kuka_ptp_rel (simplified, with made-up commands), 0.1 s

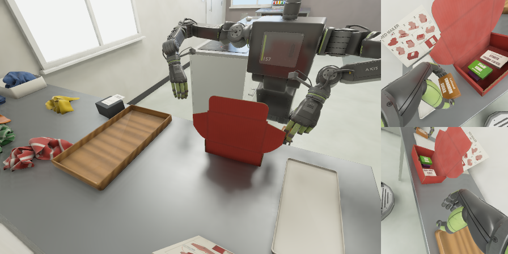R joints 33 95 -37 116 111 -53 -34, 377 -356 1023, -1 -1 -100, 65 76 -2, 40, tips 15 19 124, 21 74 126, 4 74 126, -13 74 122, -27 76 110. L joints 103 56 -117 136 44 -59 94, 405 144 988, -1 -18 -98, -100 9 -1, 65, tips 14 -6 124, 24 -85 125, 6 -85 125, -10 -43 56, -22 -42 51. Torso joints 471. Base. Camera 1053 153 1450, -65 -46 -60, -54 84 -6

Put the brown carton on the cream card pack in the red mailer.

R: PTP_REL {A1 -0.11, A2 -0.01, A3 -0.15, A4 0.01, A5 -0.08, A6 0.23, A7 -0.07}
R: GRIP(39.6)
L: PTP_REL {A1 -1.13, A2 -5.00, A3 1.12, A4 -1.19, A5 -0.39, A6 -2.09, A7 3.49}
L: GRIP(49.9)
SET_torso({t1 1.4})
